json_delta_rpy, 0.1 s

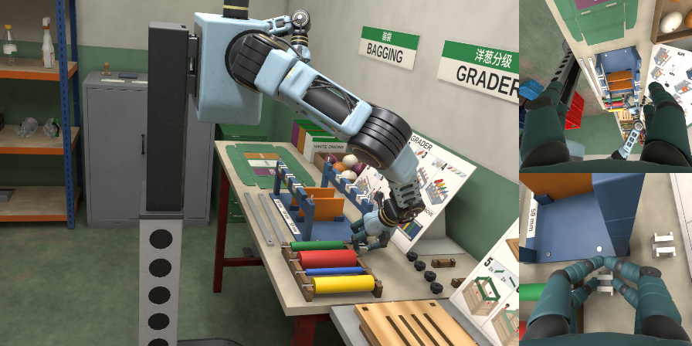R 432 -110 28, -14 57 -81, 98 -2 -18, 0, tips 19 -8 127, 19 5 126, -19 16 130, -19 -16 130. L 334 369 360, -8 -38 -92, 98 -21 0, 112, tips 19 66 131, 19 -66 131, -19 -66 131, -19 66 131. Base. Camera -126 -1148 620, 22 91 -35, 98 -20 10

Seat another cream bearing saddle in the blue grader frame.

{"right": {"position": {"x": 1.5, "y": -0.3, "z": 4.3}, "grip": 0.11, "thumb": {"thumb_x": 0.0, "thumb_y": -2.9, "thumb_z": 1.0}, "index": {"index_x": 0.0, "index_y": 4.4, "index_z": 1.5}, "middle": {"middle_x": 0.0, "middle_y": 4.4, "middle_z": 2.0}, "ring": {"ring_x": 0.0, "ring_y": -5.0, "ring_z": 1.5}}}
